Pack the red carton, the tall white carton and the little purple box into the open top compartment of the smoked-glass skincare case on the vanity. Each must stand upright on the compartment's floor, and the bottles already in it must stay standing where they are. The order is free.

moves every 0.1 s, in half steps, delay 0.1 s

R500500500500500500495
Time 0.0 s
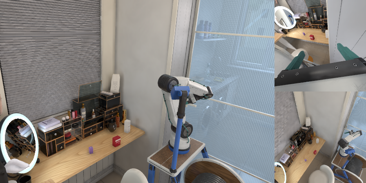C518 R600649639416550520523499597110

R502488508504502499500
R504470522510506497489
R508444539518510497500
R512418553526512496495
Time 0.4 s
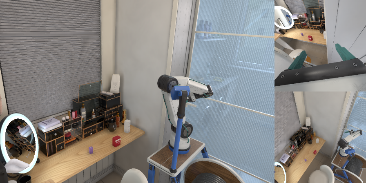C518 R601644643417550525526494596099

R511398559532514497500
R509384560535516500495
R508376554536514502500
R506372548537514504494
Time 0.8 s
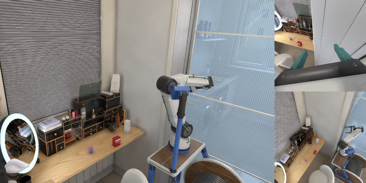C518 R603621655422543545535470589089

R501368539537512506500
R498366530535508506495
R496366520535504506500
R489364514535502506495
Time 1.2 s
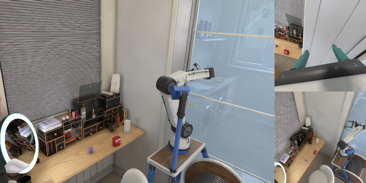C518 R603592663424527560542450576078

R485364505537500506500
R482364495537496506494
R480366487537494504500
R478366482536492502495
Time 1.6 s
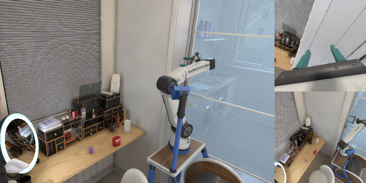C518 R600563663423508563542433561067

R474368474536490502500
R474370470538488501500
R473372464539488499500
R472374460539486499500
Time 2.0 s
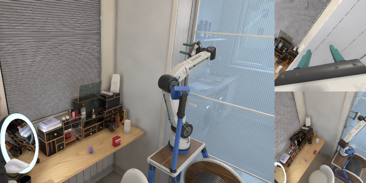C518 R594534658418492557538418543062

R464376456540482494500
R459382452541478490500
R448396451537474485500
R434412453534470480500
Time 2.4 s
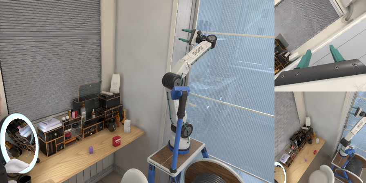C518 R585508648410484540527406523062

R424438456530468474500
R417464460526470469500
R417488468523472466500
R426508476519476467500
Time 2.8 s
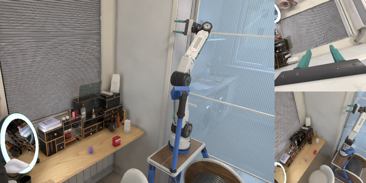C518 R568496639401499516502400505062

R434524482516482470500
R439534485514486471500
R447546489514488471500
R452556493515490473500
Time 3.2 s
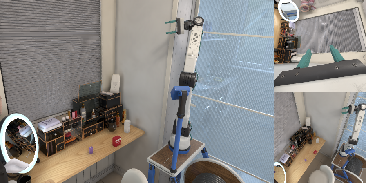C518 R553502635402520504480402492062

R455566495513492473500
R458574498513494473500
R461584501517496472500
R464596505519498471500
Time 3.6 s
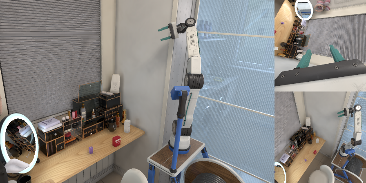C518 R543517634408539501462410481062

R469608507521500471500
R472616510522502470500
R474622516525502472500
R475628522527502473500
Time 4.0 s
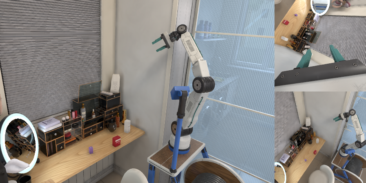C518 R536540635418556508445424467062

R476632526528502475500
R476630530527502477500
R472628533525502478500
R470626532525500478500
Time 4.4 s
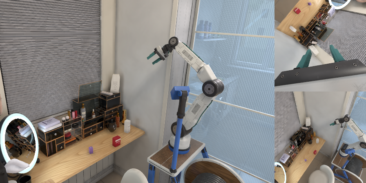C518 R530568641428566522433442454062

R467626531523498479500
R465624531521498481500
R464622532520498482500
R465622531520496482500
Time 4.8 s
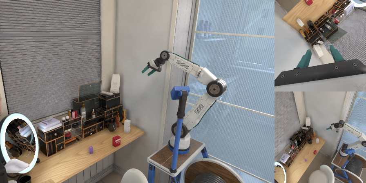C518 R523595648438572533426461445062

R465620531520496482500
R466620533518496484500
R469620534519494486500
R470620534519492486500
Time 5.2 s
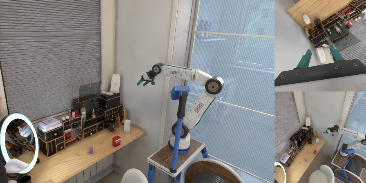C518 R515622655446574541424480438062

R472620533517492487500
R472620531515490487500
R474620531513488488500
R476622530510486491500
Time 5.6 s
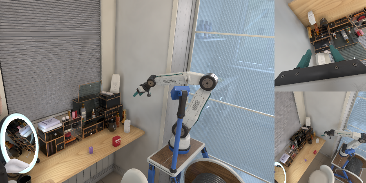C518 R508649662451573547428496431062

R477622528506486492500
R479622527503486495500
R481624529501486498500
R486624531499488498500
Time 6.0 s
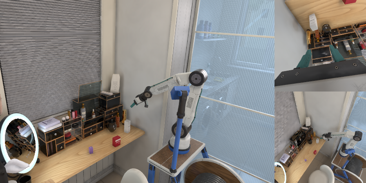C518 R503676669449574544436502423062

R492620536498488501500
R497616540499490502500
R502606541499492504500
R505590538501492504500
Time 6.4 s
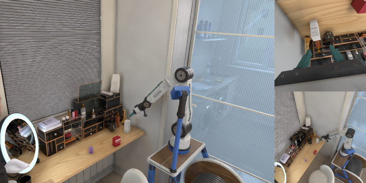C518 R502703677445574539443501418062

R507566531501494504500
R505544524501498504500
R504524513
hold
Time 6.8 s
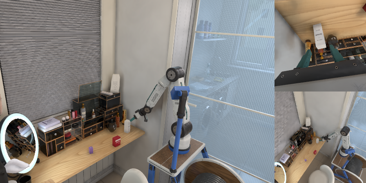C518 R503717683442572537446500416062

hold
R500500500
R500500500500498500495
R491510505
R478524511
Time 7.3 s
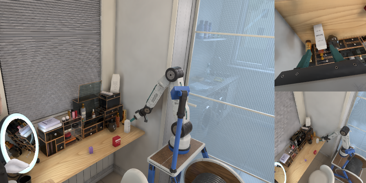C518 R503717683442572537446500416062

R470534513
R469536515502500501500
R468538518502500501496
R468538520500500500500
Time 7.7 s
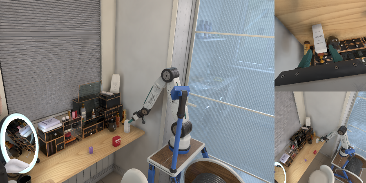C518 R497724686441572538446500416057

R472534519500500500496
R477530515
R484520509500500500496
R493508504
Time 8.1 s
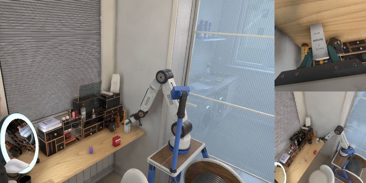C518 R491731690441572538446500416049

R498500501500500500497
hold
R500498500500500500496
hold
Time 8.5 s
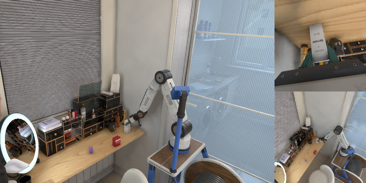C518 R490732691442572538446500416043

R502498499500500500496
R502500499500500500505
R500500500
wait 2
R499474498
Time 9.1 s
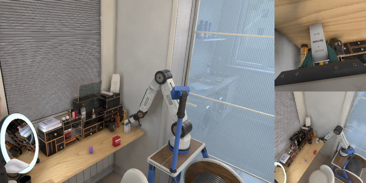C518 R490733691442572538446500416043

R495448497
R476426488498498501500
R456412478496496499500
R441402470495500497500
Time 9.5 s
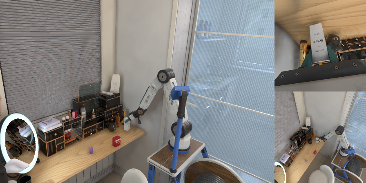C518 R488723690441572537447500415043

R430404469494508500500
R418414462492514500500
R408426457490516501500
R401438454492516500500
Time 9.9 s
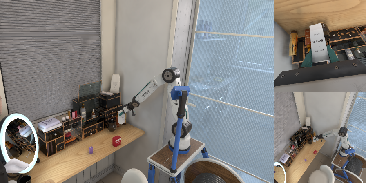C518 R472702682444575536442496418043

R398446453498514499500
R396452452503512497500
R396456454508512498500
R405464461511512501500
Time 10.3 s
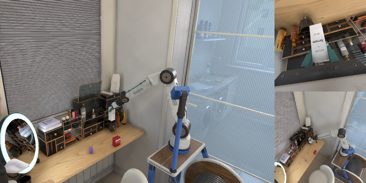C518 R450690672450576540433495425043

R419468468511510503500
R441476476507508504500
R461484482505506503500
R481492491
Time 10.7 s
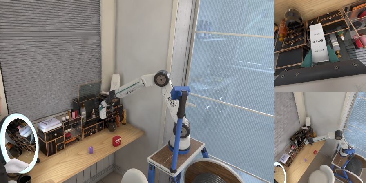C518 R432683665453573550427500431043

R495496497501500502500
R500500500
hold
R497500503
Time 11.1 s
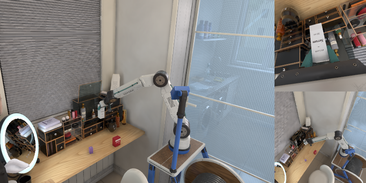C518 R430682663452572551427500432043

R484500515
R465504531
R447506547
R437504554
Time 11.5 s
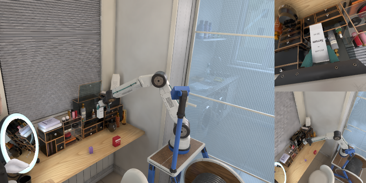C518 R426682667453572551427500432043

R432504558
R434506557
R441518549
R453530539
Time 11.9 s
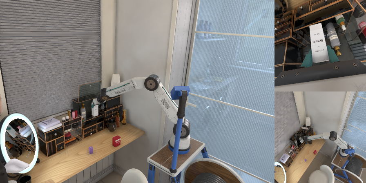C518 R411684679453572551427500432043

R465542531
R472548525
R472548525
R472546525
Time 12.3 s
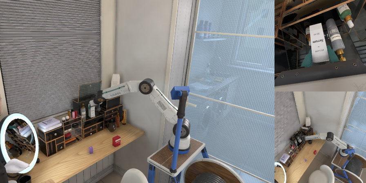C518 R403693687453572551427500432043

R479540519
R487534512
R493530506
R499528502
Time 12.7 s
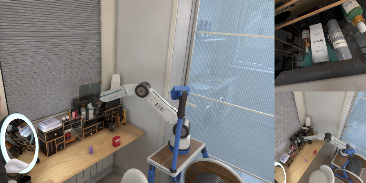C518 R398702691453572551427500432043

R500514500
hold
hold
R500500500500500500510
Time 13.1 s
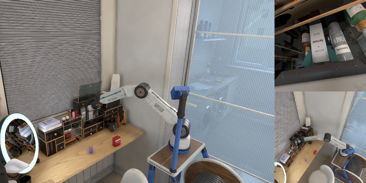C518 R397706691453572551427500432043

hold
hold
hold
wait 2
R513484488
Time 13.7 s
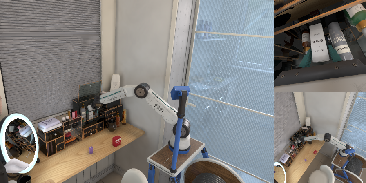C518 R397706691453572551427500432053

R524466474
R531450466
R539452461
R550454452500502500500
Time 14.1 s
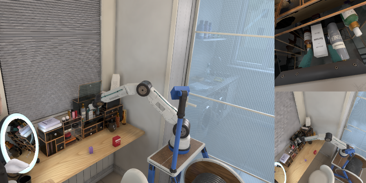C518 R402700687452572551427500432053

R562466442500502500505
R576480433
R588492426499500498508
R594508422498498499500
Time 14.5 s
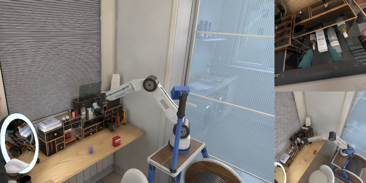C518 R415692674452571552426500432058

R596522421495498497504
R594536422
R592544423496500495503
R592550425494498493500
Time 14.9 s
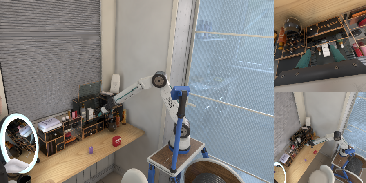C518 R436696657453573550427499432065

R592550425494498495503
R592550425494496495500
R590552425493496496504
R588558430493496496500
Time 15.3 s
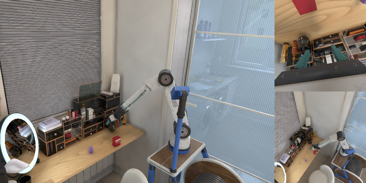C518 R457707640454576546429499430071

R579564437494496493500
R556566456493498492500
R531564478495502491503
R510554497
